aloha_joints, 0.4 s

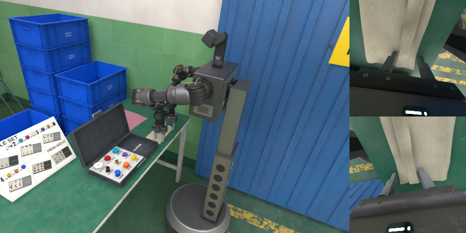R joints 73 15 -122 101 -57 -22 82, 388 -135 815, -2 0 -100, 100 3 -2, 56. L joints 73 2 -123 94 -57 -18 -87, 382 51 814, -2 0 -100, -100 -3 2, 55. Torso joints 863. Base. Camera -281 1333 1845, 34 -80 -50, -90 -44 8
[1.281, 0.032, -2.148, 1.643, -1.001, -0.308, -1.514, 0.50, 1.271, 0.261, -2.123, 1.759, -1.002, -0.379, 1.434, 0.51, 0.863, 0.000, 0.000, 0.000]

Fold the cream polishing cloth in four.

[1.329, 0.040, -2.128, 1.580, -1.001, -0.247, -1.573, 0.28, 1.326, 0.261, -2.115, 1.707, -0.990, -0.315, 1.387, 0.28, 0.863, 0.000, 0.000, 0.000]
